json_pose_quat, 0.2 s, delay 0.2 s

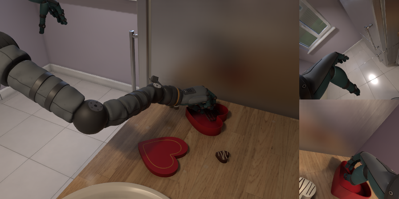R 472 -612 945, 37 -41 -83, 56 -62 55, 17, tips 15 30 125, 24 62 125, 7 62 125, -10 41 58, -21 40 53. L 427 -6 1162, 0 0 -100, -100 0 0, 96, tips 15 12 123, 21 -106 124, 4 -106 125, -13 -107 122, -28 -104 102. Camera -289 -777 1492, 74 38 -56, 45 -89 0
{"right": {"position": [0.472, -0.612, 0.945], "rotation": [0.270, 0.894, 0.343, 0.102], "gripper": 0.017, "thumb": [0.015, 0.030, 0.125], "index": [0.024, 0.062, 0.125], "middle": [0.007, 0.062, 0.125], "ring": [-0.010, 0.041, 0.058], "little": [-0.021, 0.040, 0.053]}, "left": {"position": [0.427, -0.006, 1.162], "rotation": [0.000, -0.707, 0.707, 0.001], "gripper": 0.096, "thumb": [0.015, 0.012, 0.123], "index": [0.021, -0.106, 0.124], "middle": [0.004, -0.106, 0.125], "ring": [-0.013, -0.107, 0.122], "little": [-0.028, -0.104, 0.102]}}

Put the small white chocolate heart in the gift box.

{"right": {"position": [0.467, -0.608, 0.940], "rotation": [0.155, 0.920, 0.354, 0.058], "gripper": 0.035, "thumb": [0.015, 0.022, 0.124], "index": [0.024, 0.072, 0.125], "middle": [0.007, 0.072, 0.125], "ring": [-0.010, 0.041, 0.064], "little": [-0.022, 0.040, 0.058]}}
